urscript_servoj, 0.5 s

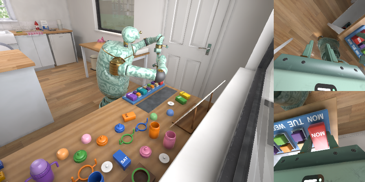R joints 100 8 -84 101 -135 118 87, 450 31 843, 0 0 -100, 58 82 0, 44. L joints 123 63 -82 124 158 -132 110, 427 273 983, 1 0 -100, -3 -100 0, 39. Torso joints 180. Base. Camera 369 -1135 1411, -9 85 -51, 99 13 4
servoj([1.7446, 0.1412, -1.4728, 1.7552, -2.3569, 2.0566, 1.5244]) # right
rq_move(153) # right
servoj([2.1426, 1.1013, -1.4240, 2.1568, 2.7499, -2.3087, 1.9205]) # left
rq_move(165) # left
set_torso([0.180])
set_base([0.000, 0.000, 0.0000])

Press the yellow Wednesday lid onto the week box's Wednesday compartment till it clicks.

servoj([1.7497, 0.1445, -1.4702, 1.7597, -2.3540, 2.0606, 1.5325]) # right
rq_move(118) # right
servoj([2.1459, 1.1009, -1.4243, 2.1559, 2.7530, -2.3105, 1.9218]) # left
set_base([0.000, 0.000, 0.0005])
